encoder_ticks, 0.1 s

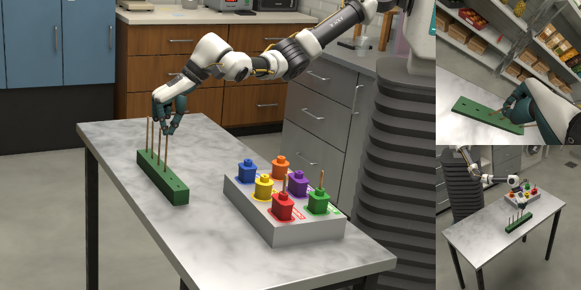R joints 28 44 66 13 -70 43, 487 -654 154, 2 -2 -100, 54 -84 3, 0, tips 15 38 124, 17 51 125, 6 43 68, -10 40 60, -21 39 54. Torso joints 459. Base. Camera 1759 -248 641, -91 -20 -36, -24 97 7
2364,2547,2804,2193,1247,2538,0,15,38,124,17,51,125,6,43,68,-10,40,60,-21,39,54,459,0,0,2048

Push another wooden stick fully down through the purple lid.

2372,2564,2860,2207,1184,2541,0,16,47,122,18,41,122,6,43,65,-10,41,57,-21,40,52,459,0,0,2048
